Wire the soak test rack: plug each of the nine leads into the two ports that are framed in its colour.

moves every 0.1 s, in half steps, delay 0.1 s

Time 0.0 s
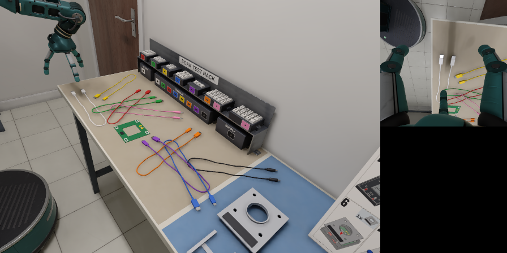C536 R380611486500600500597500523148t500416653i573542653m427542653e345530458

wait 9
R500500500500502500500
R505502497499516496500t500506500i495497500m505497500
R510506492500532492500t500512500i490494500m510494500
R511508486503546488500t500511500i490494500m510494500
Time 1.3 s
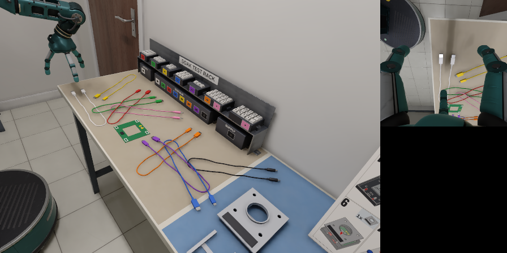C536 R381611486502600499599498515144t500420653i569540653m431540653e344531457

R509506479504556482500t500509500i491495500m509495500
R504506472507560479500t500506500i491495500m509495500
R501504469509560478500t500505500i491495500m509495500
R499504469509560478500t500505500i491495500m509495500
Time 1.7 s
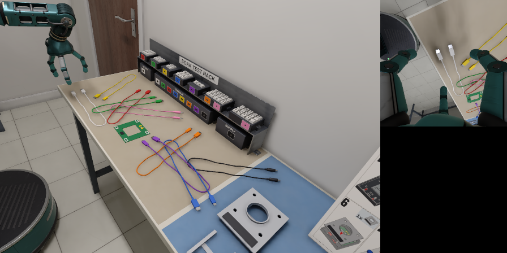C536 R383613481515599500595485474116t500432653i557533653m443533653e335541448

R499504469509558478500t500507500i491495500m509495500
R501504469507558477500t500508500i490494500m510494500
R503504470507558477500t500508500i490494500m510494500
R503504470510558476500t500508500i490494498m510494498
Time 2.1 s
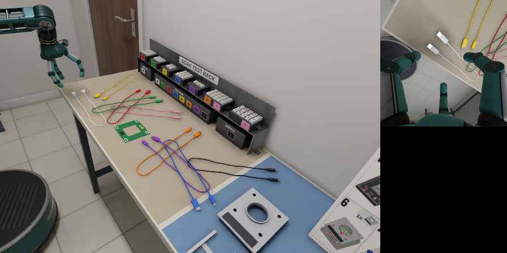C536 R383613474531595496571474435093t500441653i546526653m454526653e320550438

R501504469510558476500t500508499i490494492m510494492
R499504469507560477500t500508500i490494488m510494488
R501504471507558477500t500509499i489494487m511494487
R502504476507550479500t500512492i490494491m510494491
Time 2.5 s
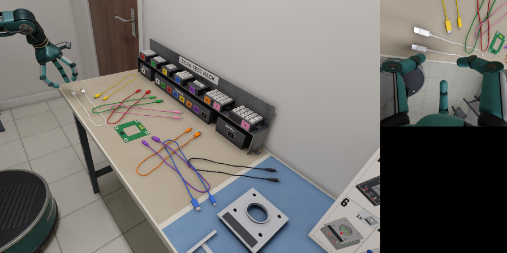C536 R384614467542589485530470409065t500451653i532518643m468518643e307554432

R503504480506542483500t500512488i491495495m509495495
R502504484505534487500t500512486i492495498m508495498
R502504490504524491500t500511491i490494499m510494499
R501502494501512494500t500509496i496498500m504498500
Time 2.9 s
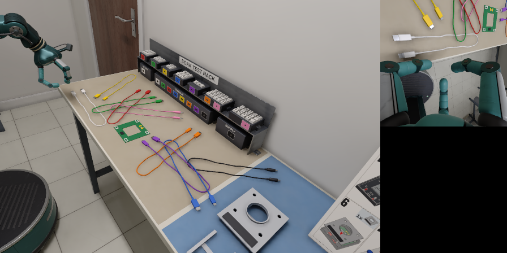C536 R384614463547585475499473404037t500467639i521512636m480512636e300555429

R500500498t500506499i496498500m504498500
Rt500505500i498499500m502499500
Rt500504500
Rt500506500
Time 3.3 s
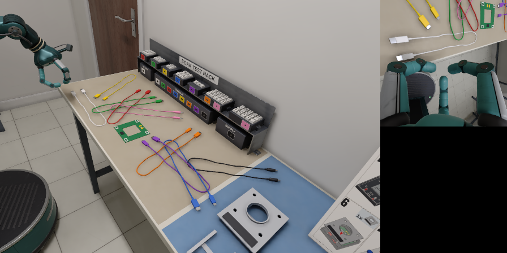C536 R385614462547584474495473404024t500476637i516509636m484509636e299555429

Rt500506500
Rt500505500
Rt500503498i494497497m506497497
Rt500500499i499500500m501500500 B501500497
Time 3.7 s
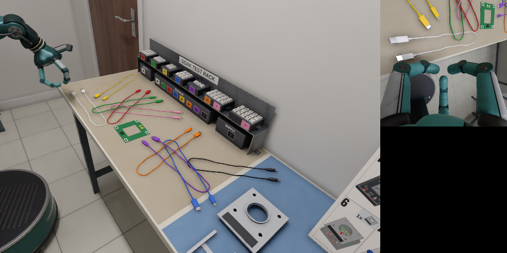C536 R385614462547584474495473404018t500482636i515509636m485509636e299555429

Rt500501501 B504500491
Rt500500501 B507500483
B510500475
B513500467
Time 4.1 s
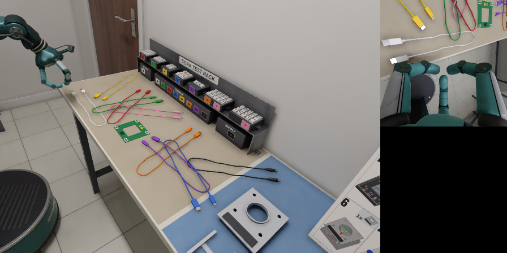C536 R388614459547584473492473404016t500483636i514508636m486508636e301555428

R502500498 B516499460
B519499453
B522499448
R500502498 B524499442
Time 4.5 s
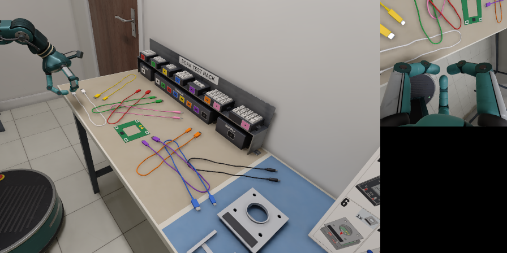C536 R399614445543584467480473406016t500483636i514508636m486508636e308555426

R502502498 B526498436
B528498431
B530498428
R500500498 B531498425
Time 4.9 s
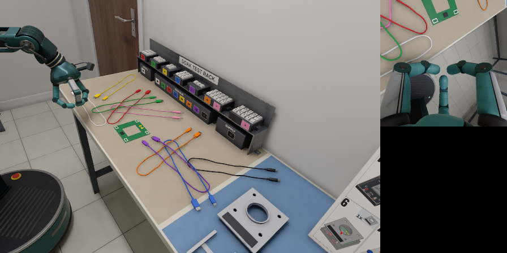C536 R413614421535584459462473412016t500483636i514508636m486508636e319555421

B532498421
B533497419
B534497417
B534497418
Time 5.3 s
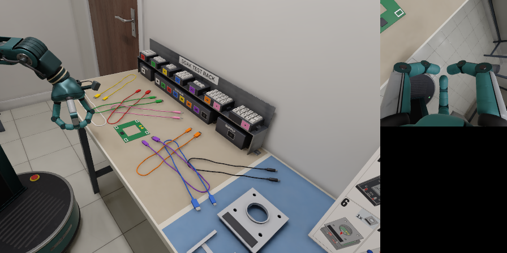C536 R423614389524584452442473424016t500483636i514508636m486508636e332555412

B534497419
B534497418
B533497420
B532497422
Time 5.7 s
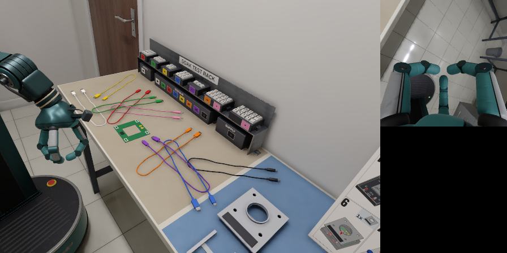C536 R426615354511584447424473440016t500483636i514508636m486508636e343555399

B531497425
B530497429
B528498433
B526498438
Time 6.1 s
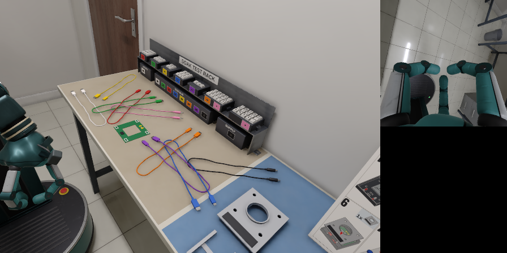C536 R420615323499584446413473459016t500483636i514508636m486508636e350555385

B524498442
B521498448
B518498455
B516498461
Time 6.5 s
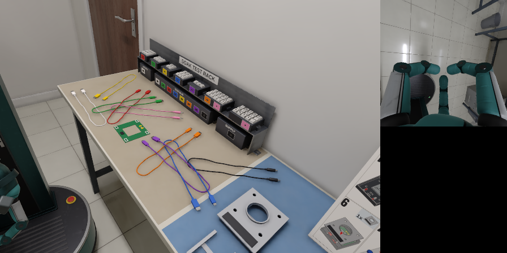C536 R411615301490584447407473475016t500483636i514508636m486508636e353555374

R501498503 B513499467
B510499475
B507499481
B504499488
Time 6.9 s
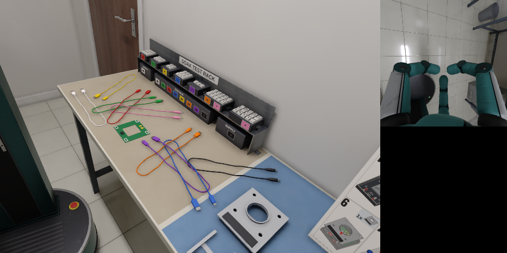C536 R405615290485584448405473483016t500483636i514508636m486508636e353555367

R501500503 B502499496
B501499502
B503499509
B505499516
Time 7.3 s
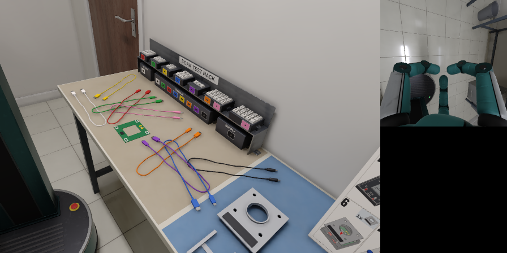C536 R405614289485584448405473484016t500483636i514508636m486508636e354555366

B507499523
B509499530
B511499536
R502500501 B512499543
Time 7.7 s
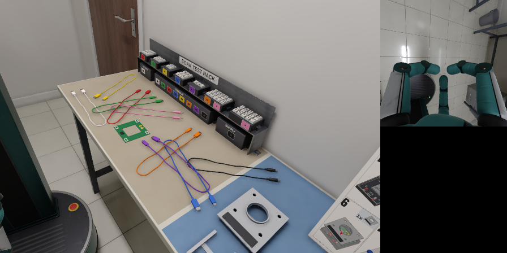C536 R413615291489584447406473477016t500483636i514508636m486508636e356555364

B513500550
B515500556
B517500561
B519500566
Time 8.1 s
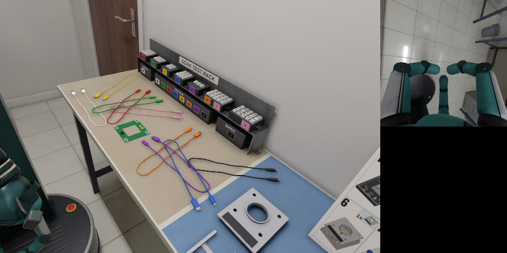C536 R429614297496584446410473465016t500483636i514508636m486508636e362555361

R503500500 B521501572
B522501578
B522501582
B523502585
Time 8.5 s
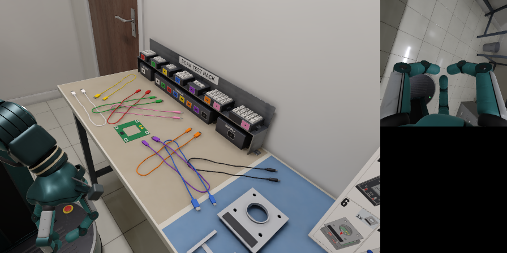C536 R449614308506584446419473448016t500483636i514508636m486508636e371555358

B524502588
B525502590
B526503592
B527503594
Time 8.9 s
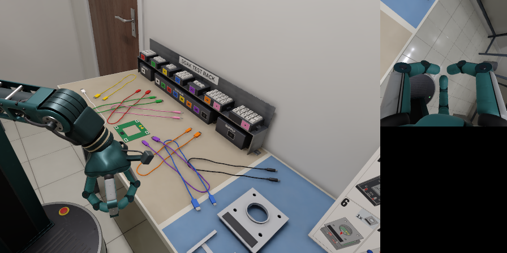C536 R471614327519584449433473431016t500483636i514508636m486508636e382555358

B527503594
B527503594
B527503594
B527503592
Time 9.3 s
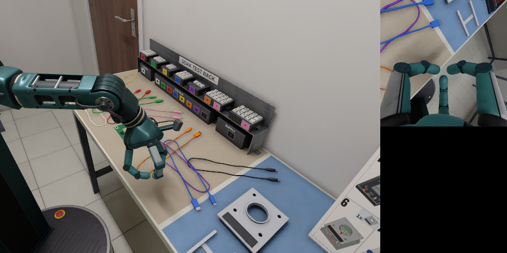C536 R489614354531584456454473416016t500483636i514508636m486508636e395555360

B527503590
B526503589
B526503587
B525503584
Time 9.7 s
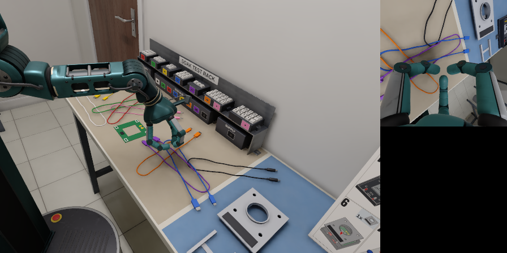C536 R499615384542584466477473406016t500483636i514508636m486508636e407555366

B525503580
B524503577
B523503572
B521503568
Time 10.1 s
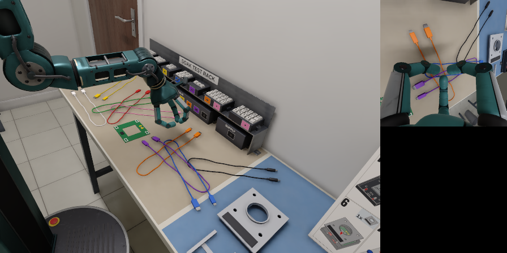C536 R501614413549584477500473404016t500483636i514508636m486508636e416555373

B520503563
B519503559
B517502554
B515502549
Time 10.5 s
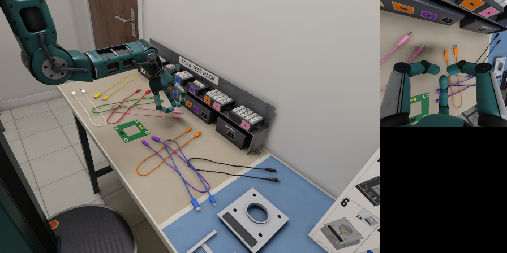C536 R497614437552584487519473406016t500483636i514508636m486508636e422555382

B514502545
R499500497 B513502540
B511502534
B509502529
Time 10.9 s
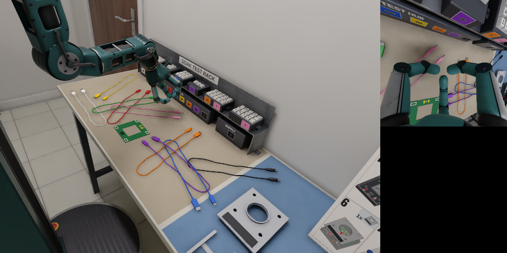C536 R493615452554584494531473409016t500483636i514508636m486508636e426555388

B507502524
B505502519
R501498498 B503502513
B502502507
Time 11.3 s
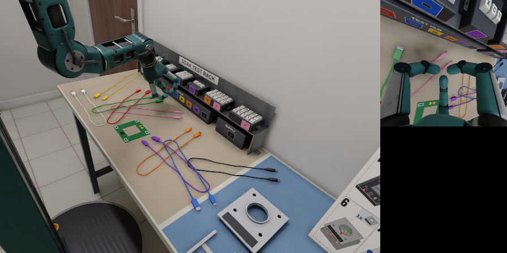C536 R490615459554584497537473411016t500483636i514508636m486508636e427555391

hold
hold
hold
B500500500
E505496
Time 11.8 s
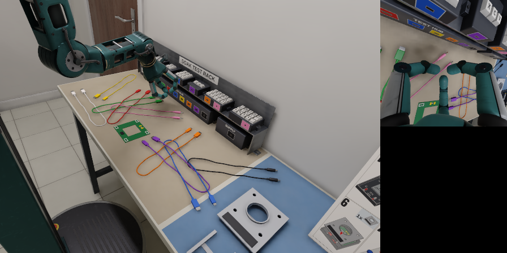C536 R490614460554584497538473411016t500483636i514508636m486508636e427555392

E515487
E522482
E518485
hold
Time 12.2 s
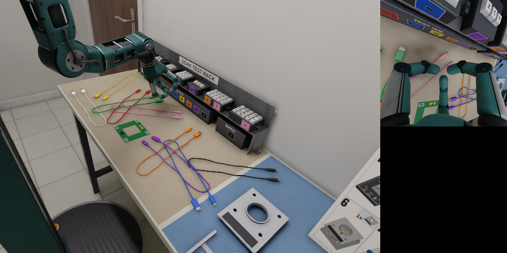C536 R490614460554584497538473411016t500483636i514508636m486508636e427555392

hold
hold
hold
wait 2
R498520496
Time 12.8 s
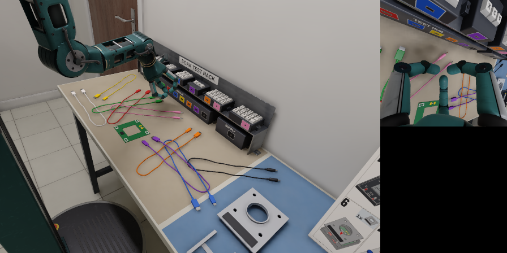C536 R490614460554584497538473411016t500483636i514508636m486508636e427555392

R497540492
R496550490
R497550492
R498542493
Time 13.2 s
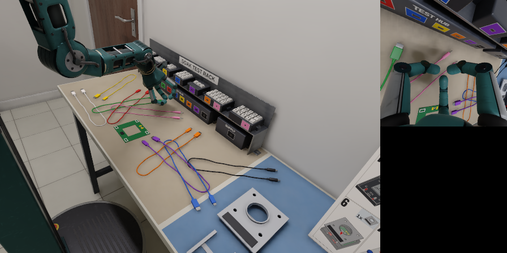C536 R489623458554584497538473411016t500483636i514508636m486508636e427555392

R497530494
R497514497
R499504499
R500500500
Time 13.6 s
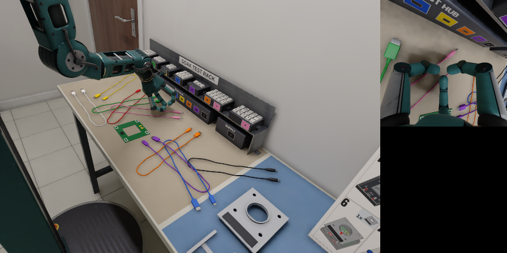C536 R489628457554584497538473411016t500483636i514508636m486508636e427555392

hold
R500500497
R500500477500502500500
R499500455
R498498451500502500500
R499498460500502500500
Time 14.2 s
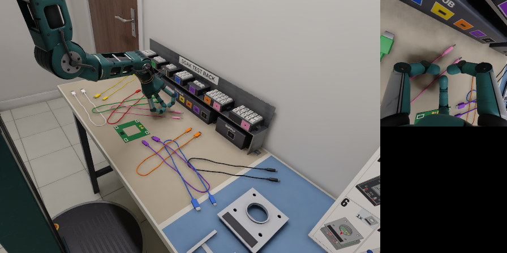C536 R489628452554584497537473411016t500483636i514508636m486508636e425555389

R500500480
R500500494
hold
hold
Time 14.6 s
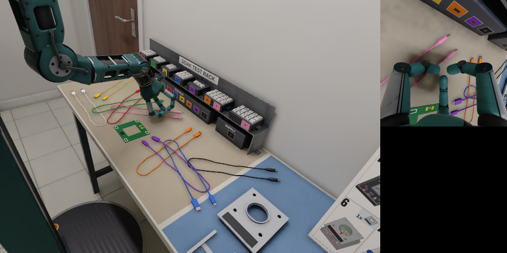C536 R488628447554584497536473411016t500483636i514508636m486508636e423555385

R513506498494502500500
R528512497487502499500
R538514498483502498500
R540518496483502498500
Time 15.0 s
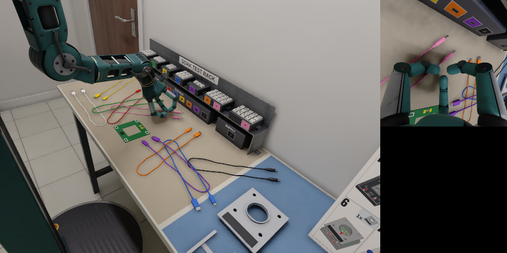C536 R491629447554584492536469412016t500483636i514508636m486508636e425555388

R525520497489502497500
R508518500496500499500
R500510503
R502502507
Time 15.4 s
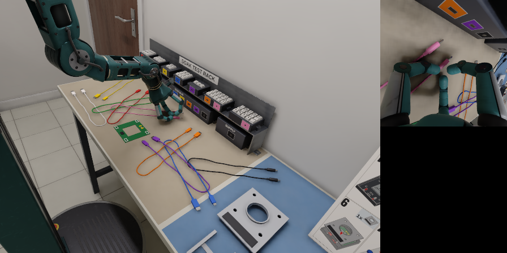C536 R497633446555582485534461414016t500483636i514508636m486508636e430555394

R504504510504500501500
R506506511511500503500t500499501
R503506503517500502500
R500508497517502502500t500499502
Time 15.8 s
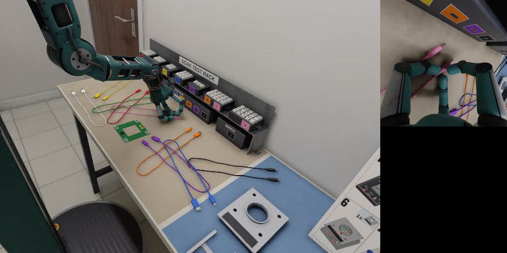C536 R497634448554583488535465413016t500484636i514508636m486508636e431554394

R498506496511500500500
hold
R500504497500500500500t500499501
Rm499501501
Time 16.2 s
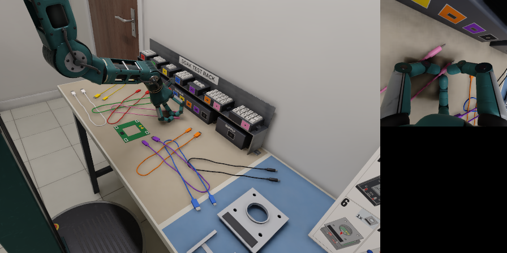C536 R497634448554584496535473410016t500483637i514508636m487508636e429555392

Rt500503500i498499500m501499501
Rt500505500i496498501m503498501
R500506500t500506499
R500506500t500505499i496498500m504498500
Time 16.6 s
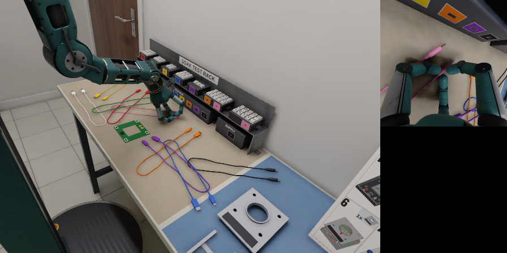C536 R497635448554584495535473410012t500486637i513507636m488507636e429555392

Rt500505499i495497499m504498500
Rt500504500m504498500
Rt500501498i498499498m503498497
Rt500504496i496498497m507496494
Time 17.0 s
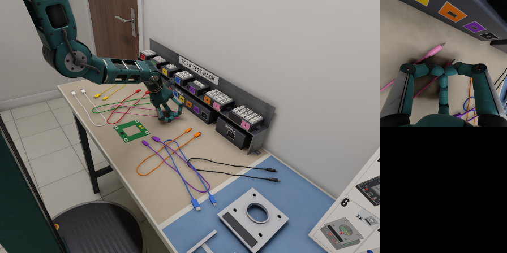C536 R497635447554584495535473410004t500491637i508505636m489506638e429555392

Rt500508494i490494493m512493491
hold
R501504501t500509494
R501496501
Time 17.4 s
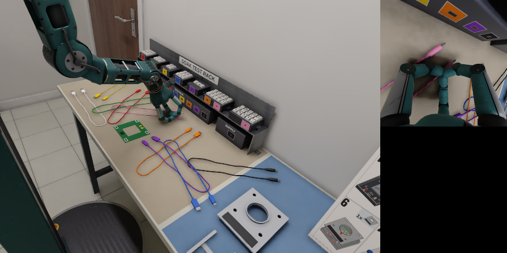C536 R497635447554584495535473410001t500491637i506503634m491505636e429555392

R501488501
R501480501t500508495i493496496m509495493
R500476500t500507496i495497497m507496494
R499478499
